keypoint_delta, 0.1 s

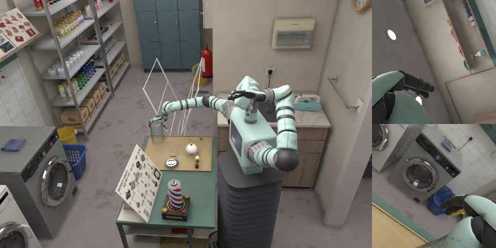R -278 1244 1762, 0 100 -1, -96 0 28, 81, tips 13 -24 95, 18 103 96, 3 104 97. L 181 628 1018, -70 21 -68, 69 44 -58, 81, tips 13 10 103, 18 -89 104, 3 -90 105. Base. Camera 2340, -3 57 82, 100 6 0

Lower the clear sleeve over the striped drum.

R487503552498500495502500508t500500500i500500500m500500499 L500500500500500500500500500t500500500i500500500 B500500500
